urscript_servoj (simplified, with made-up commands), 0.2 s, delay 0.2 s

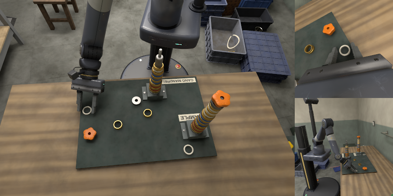R joints 34 57 97 -59 -31 -151, 571 -227 30, 76 2 -65, 4 -100 1, 45. Torso joints 510. Base. Camera 820 31 674, -47 -5 -88, -18 98 4
servoj([0.5969, 0.9950, 1.6854, -1.0258, -0.5462, -2.6400])
rq_move(151)
set_torso([0.510])
set_base([0.000, 0.000, 0.0000])

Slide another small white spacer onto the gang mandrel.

servoj([0.5970, 0.9883, 1.6886, -1.0304, -0.5442, -2.6347])
rq_move(201)
